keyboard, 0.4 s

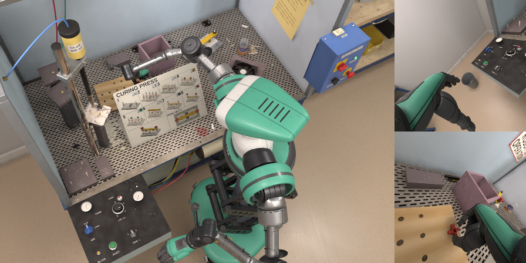R -244 1701 1329, 1 100 0, 35 0 94, 15, tips 15 26 125, 15 67 125, 6 44 74, -10 41 66, -22 39 59. L -22 1503 402, 0 100 0, 97 0 25, 96, tips 15 12 123, 21 -106 124, 4 -106 125, -13 -107 122, -28 -104 102. Base. Camera 1758, 3 86 52, 100 -4 0

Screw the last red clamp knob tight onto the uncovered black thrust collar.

R> a1 f6 w1 x1
